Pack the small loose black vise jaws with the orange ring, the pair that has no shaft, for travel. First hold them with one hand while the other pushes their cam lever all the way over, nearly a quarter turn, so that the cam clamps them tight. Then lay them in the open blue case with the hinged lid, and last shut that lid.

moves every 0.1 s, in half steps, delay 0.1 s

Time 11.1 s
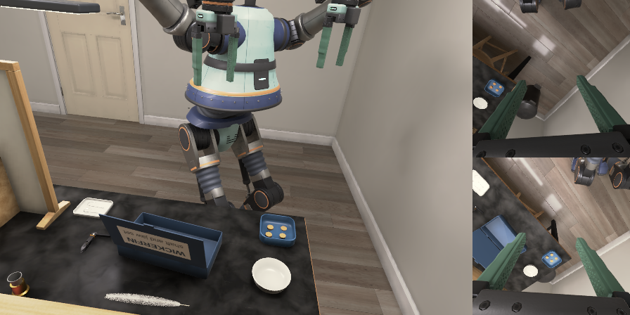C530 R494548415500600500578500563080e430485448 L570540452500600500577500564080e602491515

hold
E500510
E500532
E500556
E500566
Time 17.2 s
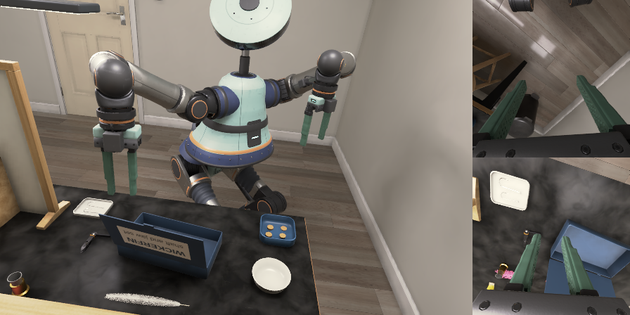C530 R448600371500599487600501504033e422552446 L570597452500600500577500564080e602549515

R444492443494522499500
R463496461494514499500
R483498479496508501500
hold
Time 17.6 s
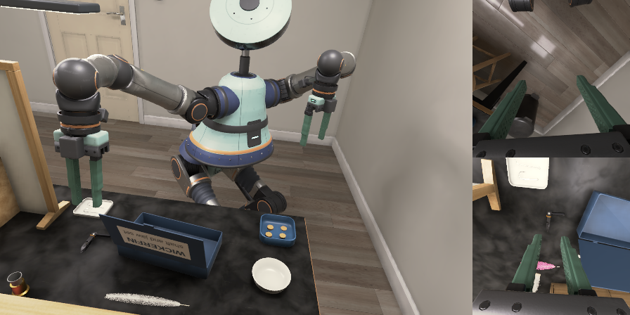C530 R436599361498599483599500488030e427553441 L570597452500600500577500564080e602549515

hold
hold
R498522498
R496548493e491516498
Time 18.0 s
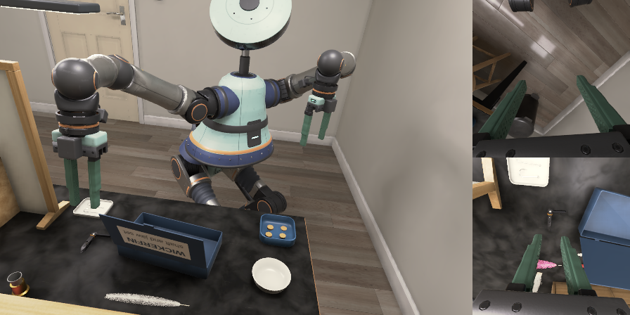C530 R436599360498598483599500488030e427553440 L570597452500600500577500564080e602549515

R495578489e487526495
R495592489e484536491
R495580489e486534493
R496554493e491524496
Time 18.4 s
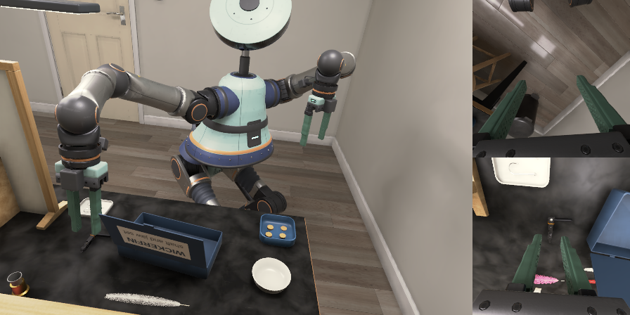C530 R435616358498599483599500488030e425558439 L570597452500600500577500564080e602549515

R500524498e496510499
hold
R500500500
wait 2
R500504500500502498500
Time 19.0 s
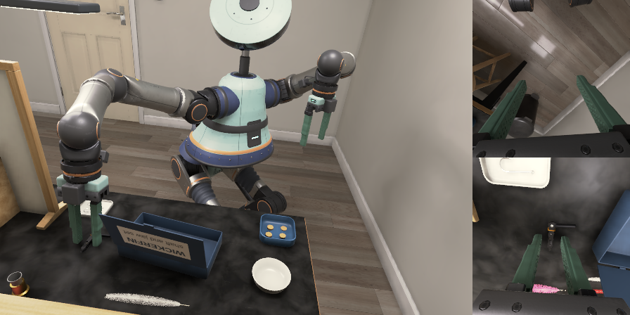C530 R435621357498598483599500488030e424561438 L570597452500600500577500564080e602549515

R500508500
R500512498
R500512498
R500500500
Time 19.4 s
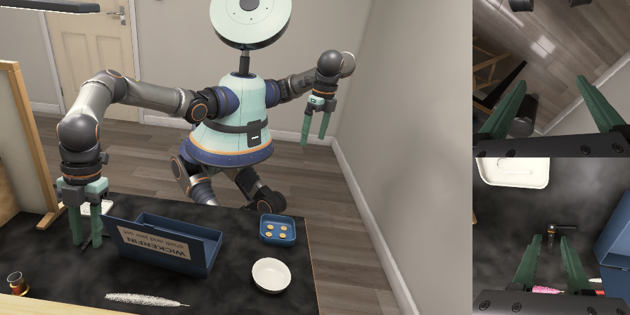C530 R435622357498598483599500487030e423562438 L570597452500600500577500564080e602549515

hold
hold
hold
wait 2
R500500498500500500470
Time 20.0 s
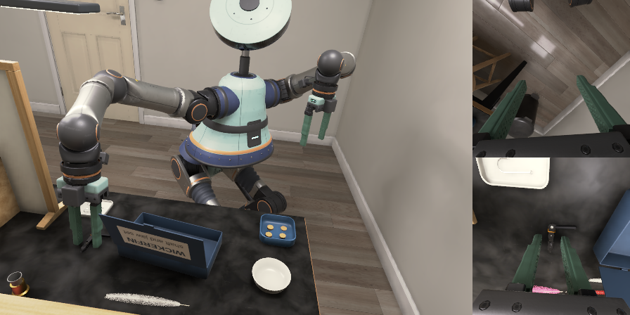C530 R435622357498598483599500487030e423562438 L570597452500600500577500564080e602549515

hold
hold
hold
hold
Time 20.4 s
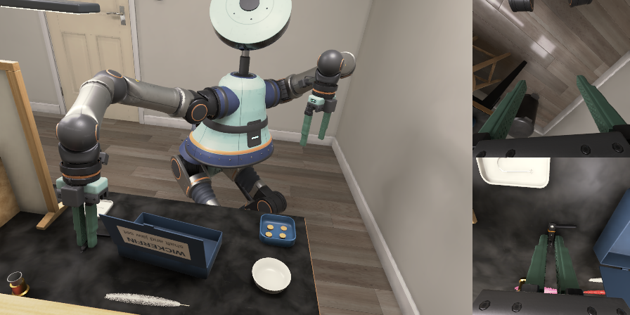C530 R435622357498598483599500487009e423562438 L570597452500600500577500564080e602549515

hold
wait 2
R503480503 L490496490495498505484
R508458506 L477490479488498511468
R524438515502494498500 L466484467481496517500
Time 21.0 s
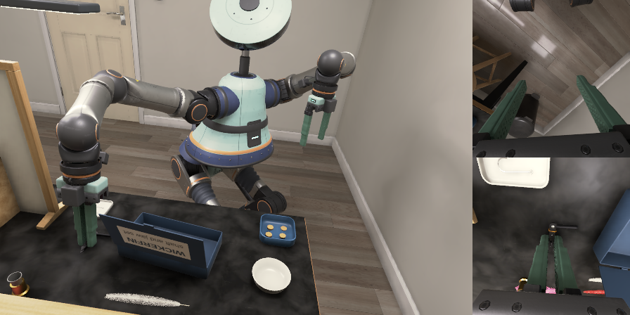C530 R435621357498598483599500487009e423561438 L569597451498600499576502565079e602549515

R540430524505488495500 L457480456478494521462
R560438529506484492500 L453476453475494524500
R575454534506482492500 L451474454474494522464
R582464537508480490500 L453476453474494522500e502502500
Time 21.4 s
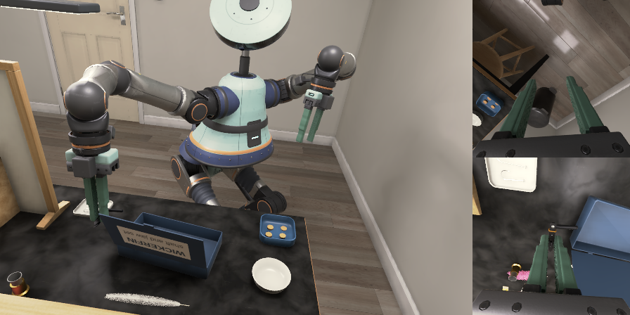C530 R444607362503599485600496495009e425556440 L560593442484597483572524565043e602551514

R585464538508478488500 L450476452475494524466e502502500
R584468536508478490500 L453474453475494524500
R586468536508478490500e526474496 L453474453475494524500
R586468536510478490500 L454474453474492522500
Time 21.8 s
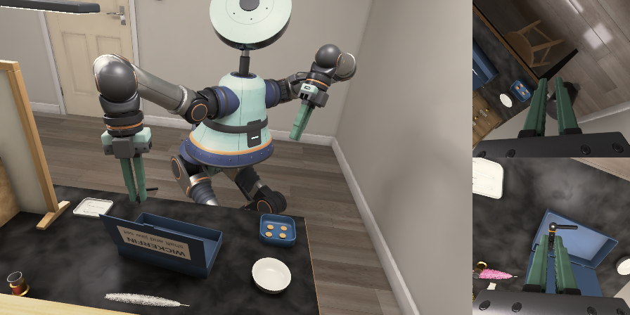C530 R462599370512599491599489510009e428551440 L549587432469588464563547562007e603551513

R582466537509480488500 L453472455474492522500
R584466536508480488500 L453472453475494524500
R584466536508478490500 L455472455475494524500
R582468537508478490500 L455472455474494522500
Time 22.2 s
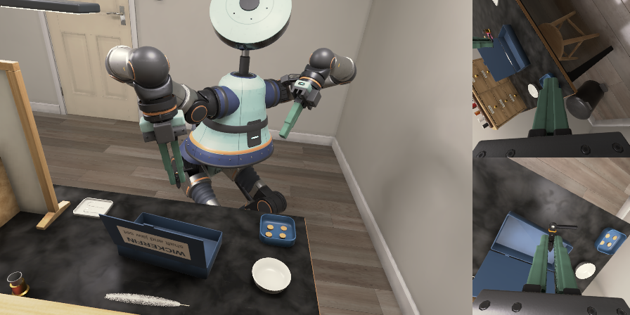C530 R481591378521598500595480525009e435547439 L539581421457573446549569554000e603554512

R584466536508480488500 L455472455474494522500e492506490
R586464538508478488500 L453470453475494524500e487504489
R580468537508480490500e538496485 L454472453474494522500
R562474529506484492500e529504481 L448486442478494519500
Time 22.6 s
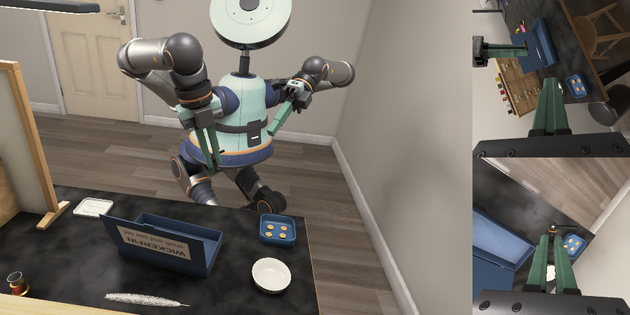C530 R499583386527596510588471539009e444543437 L529575412449553432533585541000e601556509

R538484516505490495500e517508486 L446500434483496516500
R518492506e506506492 L457508444490498509500
R507498503500498498500 L473512461
L488506482
